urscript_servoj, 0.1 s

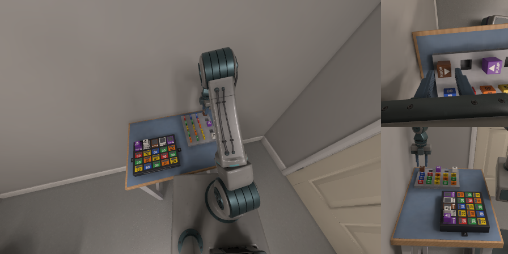R joints -13 43 -16 96 16 44 68, 606 17 60, 0 0 -100, -98 -19 0, 39. Torso joints 508. Camera -3 147 710, 59 -3 -81, -5 -100 0
servoj([-0.2332, 0.7488, -0.2847, 1.6707, 0.2800, 0.7623, 1.1920])
rq_move(165)
set_torso([0.508])

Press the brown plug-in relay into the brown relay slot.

servoj([-0.2326, 0.7546, -0.2841, 1.6729, 0.2830, 0.7537, 1.1942])
